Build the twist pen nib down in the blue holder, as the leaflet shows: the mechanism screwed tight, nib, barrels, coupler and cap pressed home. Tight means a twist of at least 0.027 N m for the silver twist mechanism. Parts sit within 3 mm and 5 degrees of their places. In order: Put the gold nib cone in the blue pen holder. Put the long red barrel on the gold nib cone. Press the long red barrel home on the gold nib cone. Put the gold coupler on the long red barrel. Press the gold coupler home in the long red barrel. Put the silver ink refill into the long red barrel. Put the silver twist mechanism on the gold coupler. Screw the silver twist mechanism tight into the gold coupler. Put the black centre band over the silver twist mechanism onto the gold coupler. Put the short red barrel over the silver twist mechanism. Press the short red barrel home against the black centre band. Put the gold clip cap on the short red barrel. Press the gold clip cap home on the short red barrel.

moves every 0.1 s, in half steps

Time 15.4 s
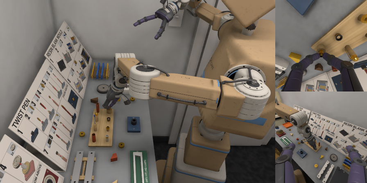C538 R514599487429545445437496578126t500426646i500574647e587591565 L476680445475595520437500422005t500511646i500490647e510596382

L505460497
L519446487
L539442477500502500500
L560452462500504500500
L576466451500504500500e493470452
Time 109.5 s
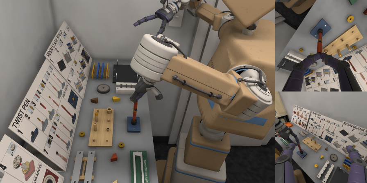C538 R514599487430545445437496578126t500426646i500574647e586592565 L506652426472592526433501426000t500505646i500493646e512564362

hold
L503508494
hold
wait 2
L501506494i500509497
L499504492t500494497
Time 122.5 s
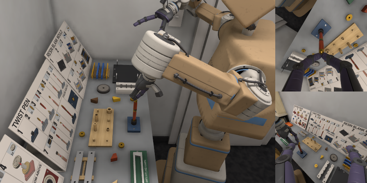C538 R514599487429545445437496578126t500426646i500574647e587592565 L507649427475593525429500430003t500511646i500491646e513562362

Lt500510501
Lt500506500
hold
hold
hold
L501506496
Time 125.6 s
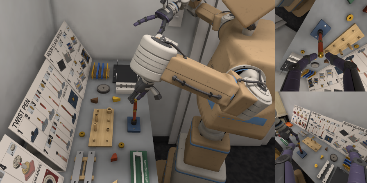C538 R514599487429545445437496578126t500426646i500574647e587592565 L506652427474593525429500430020t500519646i500482647e512564362

hold
hold
L503490496t500511500i500489500
L505472497i500489500
L509458494t500509500
L517452485
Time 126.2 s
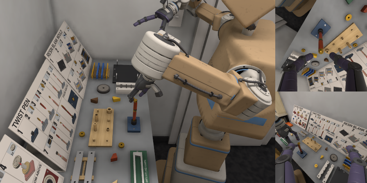C538 R514599487430545445437496578126t500426646i500574647e587592565 L507648426474593525429500430042t500530646i500471647e513561361

L522454478i500498500
L527464474
L522476478
L517484483e510484488
L512488488
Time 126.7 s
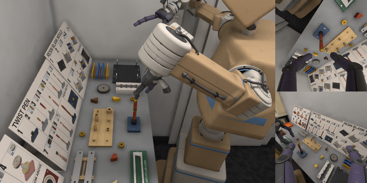C538 R514599486430545445437496578126t500426646i500574647e587592565 L512639421474593526429500430045t500531646i500470647e517554356

hold
hold
hold
hold
hold
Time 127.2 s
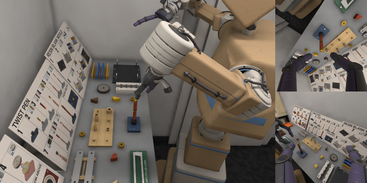C538 R514599487429545445437496578126t500426646i500574647e586592565 L513639421474593525429500430045t500531646i500470647e517554355

hold
hold
hold
hold
hold
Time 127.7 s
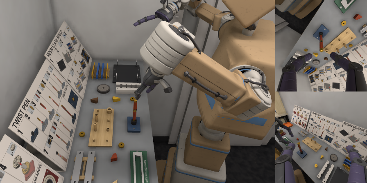C538 R514599486429545445437496578126t500426646i500574647e586592565 L513639421474593525429500430045t500531646i500470647e517554355

done
